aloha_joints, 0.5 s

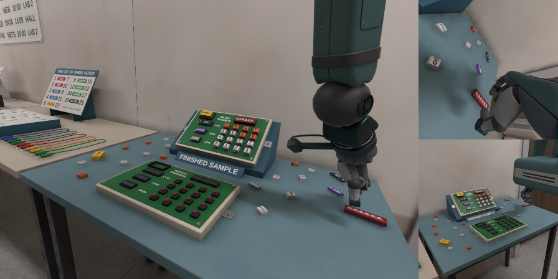R joints 33 74 92 -27 -31, 545 -324 47, -6 -33 -94, 99 -16 0, 22, tips 16 21 106, 17 72 107, 6 43 73. Torso joints 842. Base. Camera 63 -249 272, 82 50 -29, 53 -85 5
[0.582, 1.290, 1.609, -0.474, -0.540, 0.23, 0.016, 0.021, 0.106, 0.017, 0.072, 0.107, 0.006, 0.043, 0.073, 0.842, 0.000, 0.000, 0.000]

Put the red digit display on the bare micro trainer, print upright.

[0.600, 1.388, 1.429, -0.402, -0.547, 0.26, 0.016, 0.019, 0.106, 0.017, 0.074, 0.107, 0.006, 0.044, 0.073, 0.842, 0.000, 0.000, 0.000]
